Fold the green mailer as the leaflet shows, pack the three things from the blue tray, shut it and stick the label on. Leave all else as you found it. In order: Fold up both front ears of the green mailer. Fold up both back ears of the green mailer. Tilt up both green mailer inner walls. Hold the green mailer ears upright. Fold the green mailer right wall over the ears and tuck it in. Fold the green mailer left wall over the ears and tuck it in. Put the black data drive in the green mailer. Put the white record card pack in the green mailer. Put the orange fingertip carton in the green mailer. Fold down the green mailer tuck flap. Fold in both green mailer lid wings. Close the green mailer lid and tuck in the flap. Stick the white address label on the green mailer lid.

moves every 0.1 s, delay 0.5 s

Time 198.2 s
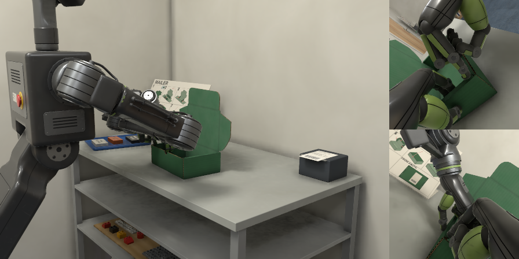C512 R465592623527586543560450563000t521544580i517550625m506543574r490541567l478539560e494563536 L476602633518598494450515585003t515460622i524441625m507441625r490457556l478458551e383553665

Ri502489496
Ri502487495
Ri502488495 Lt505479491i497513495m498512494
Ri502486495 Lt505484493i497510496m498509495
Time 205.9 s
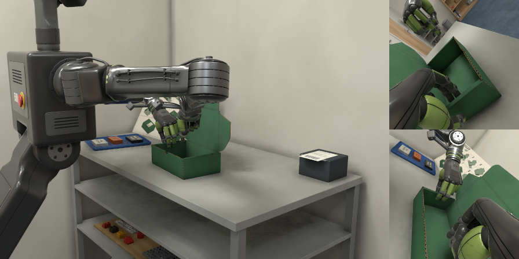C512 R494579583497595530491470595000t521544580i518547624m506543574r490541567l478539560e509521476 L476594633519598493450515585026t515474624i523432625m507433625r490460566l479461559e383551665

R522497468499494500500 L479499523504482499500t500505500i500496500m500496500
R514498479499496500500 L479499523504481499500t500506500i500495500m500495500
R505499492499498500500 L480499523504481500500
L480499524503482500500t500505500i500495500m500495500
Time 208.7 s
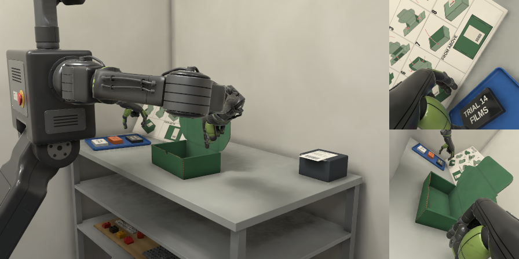C512 R512578558493596526477473593000t521544580i518547624m506543574r490541567l478539560e499526455 L432594713495596527409507459067t515494624i524412625m507412625r490460566l479461559e342534664

hold
hold
L496513499500498500500
L494527498
L495527498500499500500
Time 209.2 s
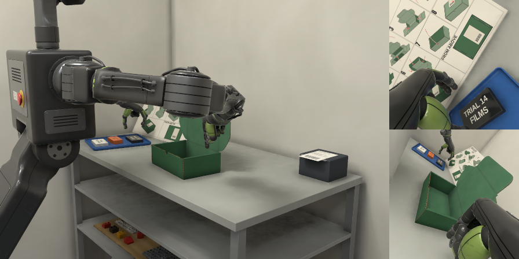C512 R512578558492596526477473593000t521544580i518547624m506543574r490541567l478539560e499526455 L432594713495596527409507459067t515494624i524412625m507412625r490460566l479461559e342534664

L497518499t500501500m500499500
L499513499
L499512499
L499506499
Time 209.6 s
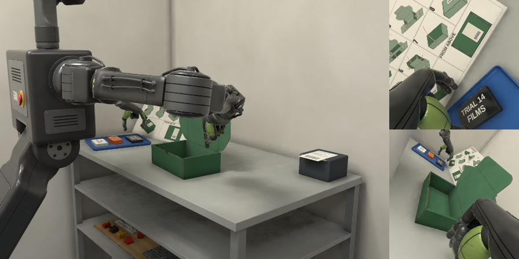C512 R512578558493596526477473593000t521544580i518547624m506543574r490541567l478539560e499526455 L431598713494596527410507457067t515494624i524412625m507412625r490460566l479461559e342534664

L500501499
hold
Lt500494500i500505500m500506500
Lt500488500i500511500m500512500
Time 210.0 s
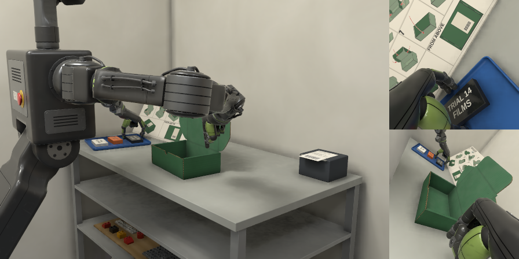C512 R512578558493596526477473593000t521544580i518547624m506543574r490541567l478539560e499526455 L431607713494596526410507457068t515495624i524412625m507412625r490460566l479461559e343537664

Lt500488500i500512500m500512500
Lt501497500i500502500m500501500
Lt501486498i499505499m500504499r500500498l500500499
Lt502473494i499511498m499510497r500500497l500500497
Lt503467492i499517497m499515496l501500497
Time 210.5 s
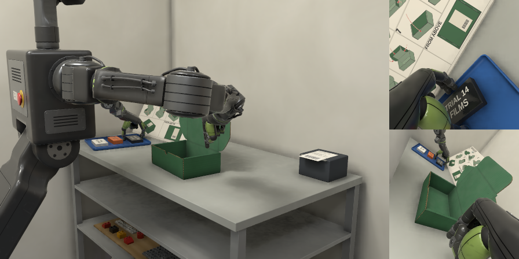C512 R512578558493596526477473593000t521544580i518547624m506543574r490541567l478539560e499526455 L431608713494596527410507457062t515492624i524415626m507415625r490460566l479461559e343538664

Lr500500497
Lt503467491i498521496m500516496r500500497l501499498
Ll500500498
Lr500500497l500500498
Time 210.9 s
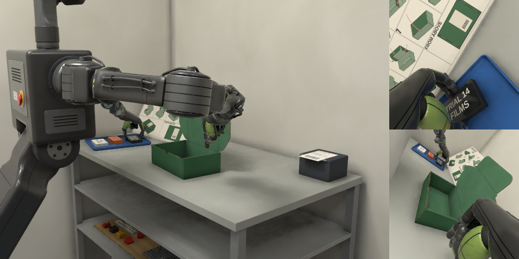C512 R512578558493596526477473593000t521544580i518547624m506543574r490541567l478539560e499526455 L431608713495596527410507457050t515485624i523420625m507420625r490460565l479461559e343538664

L499499498t502470492i498519497m500514497l500500498
L499494498t502471493i498518497m500513497r500499497l500499498
L499486499t502473494i499517497m500512498l500499498
L500476500t502475495i499516498
L500468499t502477495i499515498m500511498r499499498l500499499
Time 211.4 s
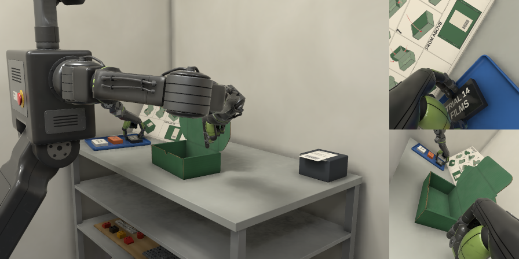C512 R512578558493596526477473593000t521544580i518547624m506543574r490541567l478539560e499526455 L431608713495596527410507457047t515484624i524420625m506422624r490460561l479460555e343538664

L500461496t502478496m499510498l500499499
L501458492500502500500t502479496i498514498m499509498r499499499
L505465483500505500500i498513498r500498499
L510476474500509500500
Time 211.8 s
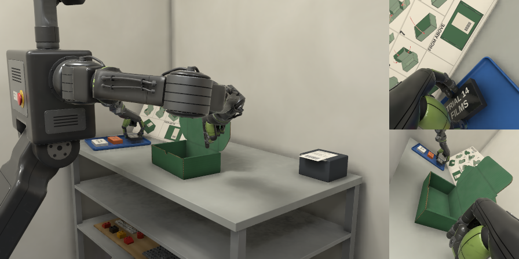C512 R512578559492596526477473593000t521544580i518547624m506543574r490541567l478539560e499526455 L430604713494596527410507457047t514484624i524420625m507422625r490459558l479459552e343537664

L514488464500513500500t502477496i499514498
L516495457500516500500t502475495i499516498m500510498
L517499453499517500500t502474494m500511497
L518499453499517500500
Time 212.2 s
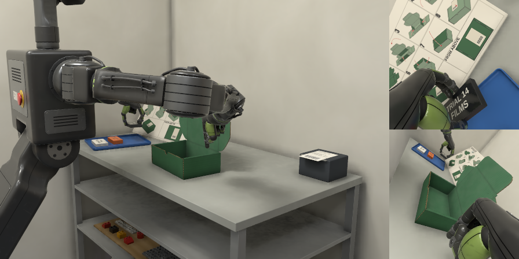C512 R512578558493596526477473593000t521544580i518547624m506543574r490541567l478539560e499526455 L431588710495596527409507459048t514484624i524420626m506423625r490458556l478458551e340532663

L519499454500517500500
L519500455500517500500t502475495i498515497
L520500455500518500500
L522499456500518500500e519508506
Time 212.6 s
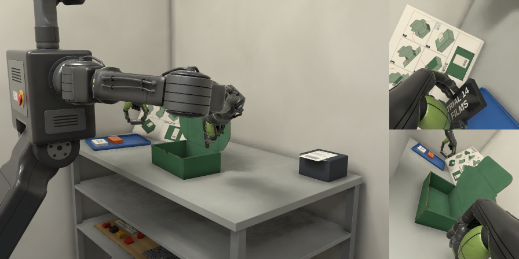C512 R512578558492596526477473593000t521544580i518547624m506543574r490541567l478539560e499526455 L438584694501596527403507478048t515484624i524420626m506423625r490457556l478458551e339531663

L524499457500517500500t502476496m500510498e524509507
L524499458499517500500
L526499458499517500500
L527499459500517500500t502477495i499513498m499509497
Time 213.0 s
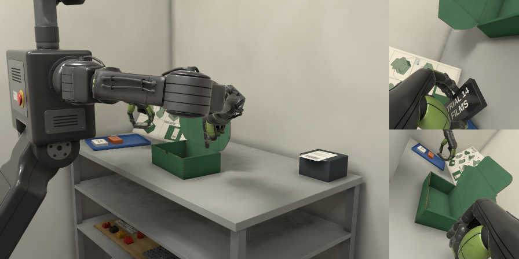C512 R512578558492596526477473593000t521544580i518547624m506543574r490541567l478539560e499526455 L446584674508596526400507504047t515484624i524420626m507423625r490457556l478458551e342533664

L528499460500517500500
L528499460500517500500
L528499460500517500500t502475495i498515498m500510498
L528499460500517500500t502473494
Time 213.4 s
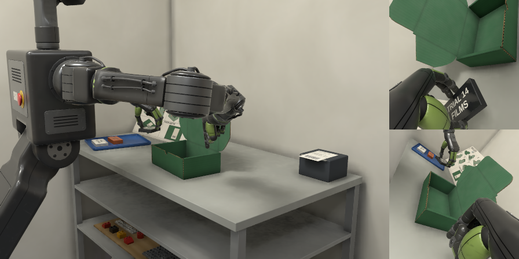C512 R512578558492596526477473593000t521544580i518547624m506543574r490541567l478539560e499526455 L457584655514596523405507530048t514485625i524421625m507423625r490457556l478458551e352538667

L528499460499517500500
L528499461499517500500e544504492
L528500462500517500500
L526502464500516499500t502475495m500511497
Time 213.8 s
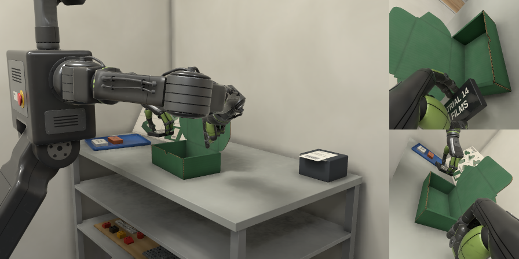C512 R512578558492596526477473593000t521544580i518547624m506543574r490541567l478539560e499526455 L470584638519596519416506554048t515485624i524421625m506423625r490457556l478458551e368544668

L520511471500512499500
L514521480500509499500
L506532489t502476495m500510497
L500537497
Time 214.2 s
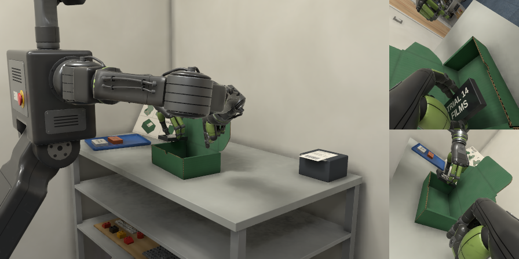C512 R512578558493596526477473593000t521544580i518547624m506543574r490541567l478539560e499526455 L483584620523596513433506574047t515484624i524420626m506423625r490457556l478458551e387548666

L498532501500500500500
L499524501
L499517500
L499512499
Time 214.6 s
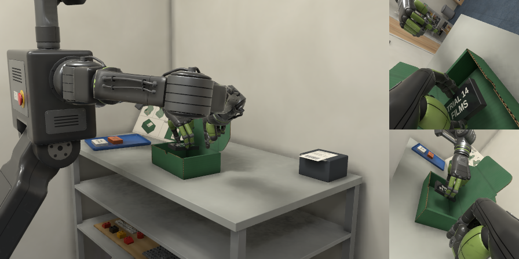C512 R512578558492596526477472593000t521544580i518547624m506543574r490541567l478539560e499526455 L492591608525596509447506584048t515484624i524420626m507423625r490457556l478458551e401552660

L499506500
hold
hold
L499499500500500500500
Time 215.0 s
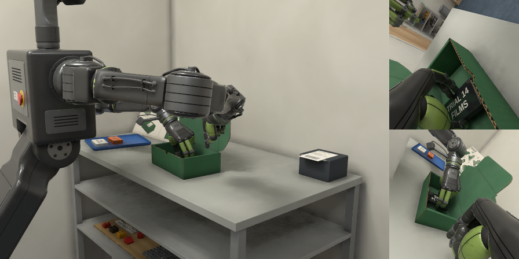C512 R512578558492596526477473593000t521544580i518547624m506543574r490541567l478539560e499526455 L492605608525596509447506584048t515484624i524420626m507423625r490457556l478458551e400558657

hold
hold
hold
hold
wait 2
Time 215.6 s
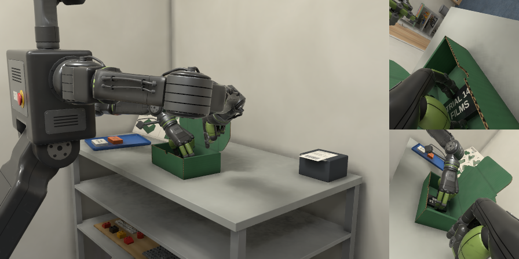C512 R512578558492596526477472593000t521544580i518547624m506543574r490541567l478539560e499526455 L492607608526596509447507584048t515484624i524420626m507423625r490457556l478458551e400560657

hold
Li499514498
Lt501488498i499507499m500505499
Lt500501500i500499500m500499500
Lt500502500i500498500m500497500
Lt500504500i500496500m500495500
Lt500511500i500490500m500488501r500502502l500501502
Li500492500r500501504l500501503
Lt501506500i500497500m500494500r500502507l501502506
Lt501500500m500499500
Lr500500504l500500503
Lt500499500r500500502l500500502
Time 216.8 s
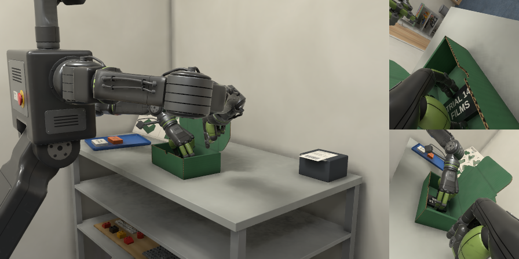C512 R512578558492596526477472593000t521544580i518547624m506543574r490541567l478539560e499526455 L492607608526596509447507584053t514487624i524418626m507420625r490457556l478458551e400560657

Lr500500502l500500502
hold
Lr500501501
Lr500501501
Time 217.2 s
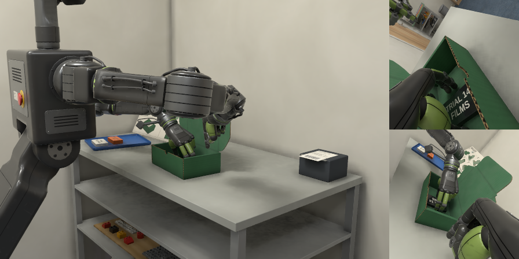C512 R512578558492596526477472593000t521544580i518547624m506543574r490541567l478539560e499526455 L492607608526596509447506584070t515496624i524411626m507411625r490459562l479460556e400560657

hold
Lr500500501
L498499501
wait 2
L499496500
L498479500
L497462501
L495456503500499500500
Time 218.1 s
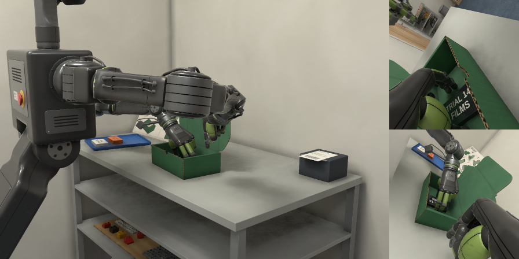C512 R512578558492596526477472593000t521544580i518547624m506543574r490541567l478539560e499526455 L492607608526596509447506584068t515495624i524411626m507411626r490460566l478460559e400560657

L491460506500497500500
L483470513500493500500
L476480520500490500500
L469489527500488500500
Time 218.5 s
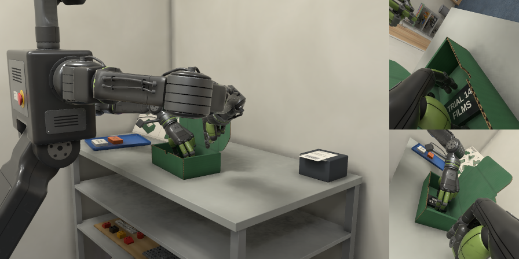C512 R512578558492596526477472593000t521544580i518547624m506543574r490541567l478539560e499526455 L492603608526596509447507584068t515495624i524411626m507411626r490460566l478460559e400558657

L465496531500485500500
L463499532500484500500
L463499532500485500500
L463499532500485500500
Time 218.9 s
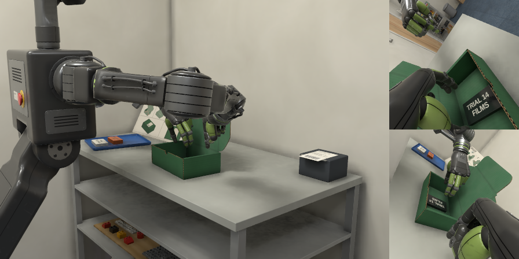C512 R512578558492596527477472593000t521544580i518547624m506543574r490541567l478539560e499526455 L488587611525596510442507581068t515495624i524411626m507411626r490460566l478460559e397551662

L463499532500484500500
L463499532500484501500
L463499532500484501500
L464499532500484500500
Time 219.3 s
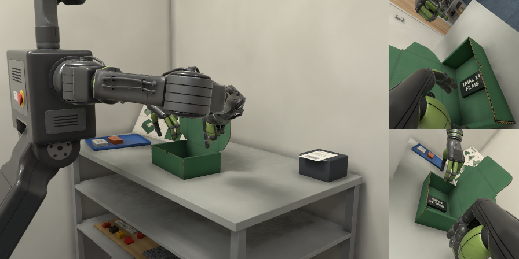C512 R512578558492596527477472593000t521544580i518547624m506543574r490541567l478539560e499526455 L474584624523596515426507567068t515495624i524411626m507411626r490460566l478460559e379548667

L464499532500485500500
L464499532500485500500
L463499532500484500500
L463499532500484500500
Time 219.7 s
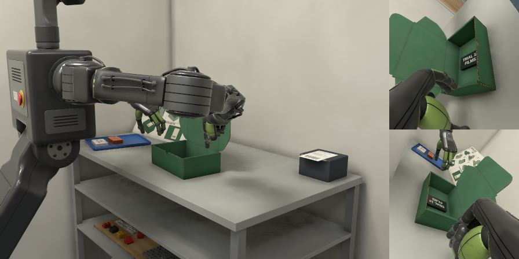C512 R512578558492596526477472593000t521544580i518547624m506543574r490541567l478539560e499526455 L458584639518596520412507548068t515495624i524411626m507411626r490460566l478460559e357542667

L464499532500484500500
L464498532501485500500
L464498532501485500500e477478481
L464499532500484500500
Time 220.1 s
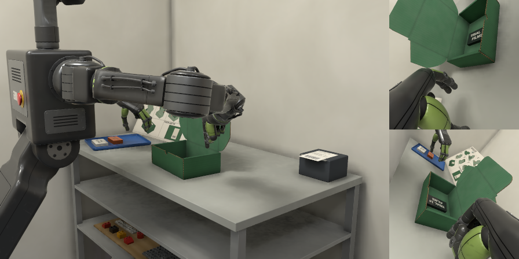C512 R512578558492596526477473593000t521544580i518547624m506543574r490541567l478539560e499526455 L442584654513596524404507526068t515495624i524411626m507411626r490460566l478460559e338531663

L464499532500484500500
L463499532500484500500
L464498532500485500500
L465500531500485500500
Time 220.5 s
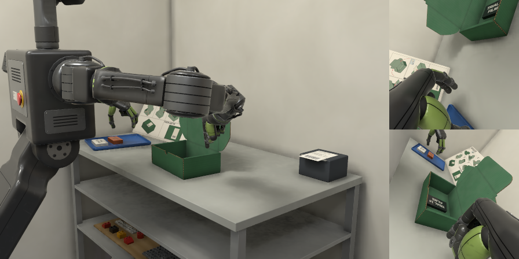C512 R512578558492596526477473593000t521544580i518547624m506543574r490541567l478539560e499526455 L426584668507596526400507502068t515495624i524411626m507411626r490460566l478460559e325518655

L468504528500486500500i500498500
L479519519500491500500t500495500i500501500m500503500r500500499
L490531510501495501500t500499500m500501500r500501500
L497522503t500493500i500503500m500503499r500500499
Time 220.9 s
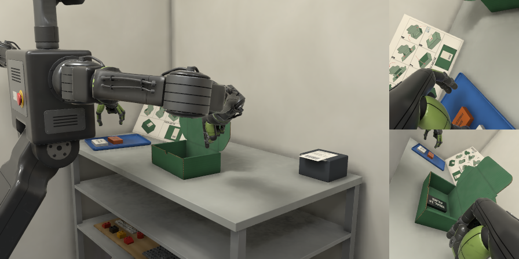C512 R512578558492596526477473593000t521544580i518547624m506543574r490541567l478539560e499526455 L410584683501596527403507478068t515495624i524411626m507411626r490460566l478460559e317510647

L500506500500500500500t500501500i500501500m499500500r500500501
Lm500499500
hold
Lt500502500
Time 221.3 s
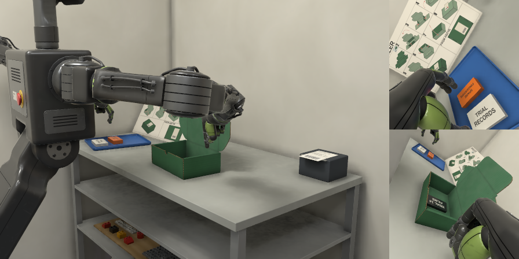C512 R512578558493596526477473593000t521544580i518547624m506543574r490541567l478539560e499526455 L397588694496596526409507460068t515494624i524411626m507412626r490460566l478460559e315508644

hold
hold
hold
L501499499
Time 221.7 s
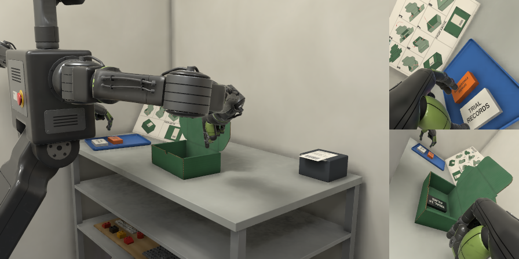C512 R512578558493596526477473593000t521544580i518547624m506543574r490541567l478539560e499526455 L396594695495596526409507459064t515492625i524413626m506413625r490460566l478460559e316510645

hold
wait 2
L499514500500498500500
L498528501500497500500
L499526502
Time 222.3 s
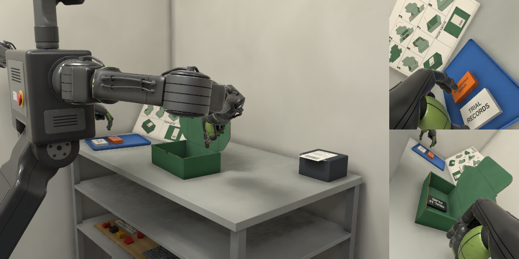C512 R512578558493596526477473593000t521544580i518547624m506543574r490541567l478539560e499526455 L396594695495596526409507459066t515494625i524413626m507412625r490460567l478460559e316510645

L500518501
L500514499
L500511498
L500506499
hold
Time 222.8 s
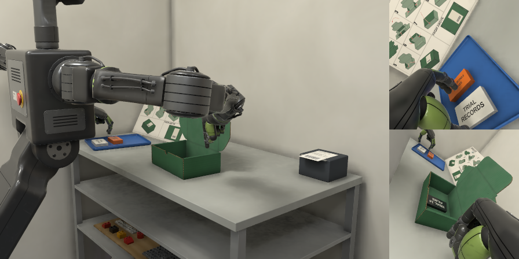C512 R512578558493596526477473593000t521544580i518547624m506543574r490541567l478539560e499526455 L396600695494596526410507457066t515494625i524413626m507412625r490460567l478460559e317514647

hold
Lt500495500i500504500m500506500
Lt500488500i500510500m500512500
Li500511500m500512500
